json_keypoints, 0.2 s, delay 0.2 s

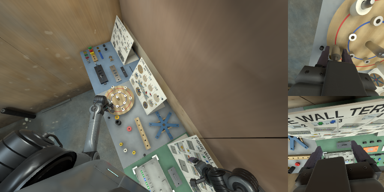R 221 -324 227, 0 0 -100, -50 -87 0, 94. L 279 405 81, 0 0 -100, 93 -36 0, 42. Base. Head 29 68. Camera 210 28 968, 33 18 -93, 48 -88 0
{"right": {"points": [220.5, -324.1, 346.7, 249.2, -275.0, 226.7, 192.1, -373.7, 226.8]}, "left": {"points": [278.6, 405.7, 201.1, 307.7, 394.3, 81.2, 250.3, 416.5, 81.0]}, "base": [0.0, 0.0, 0.000], "head": [0.504, 1.185]}

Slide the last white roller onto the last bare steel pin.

{"right": {"points": [220.6, -324.4, 346.9, 249.3, -275.3, 226.8, 192.3, -374.0, 227.0]}, "left": {"points": [278.2, 405.5, 227.1, 307.2, 394.2, 107.2, 249.8, 416.5, 107.0]}, "head": [0.502, 1.185]}
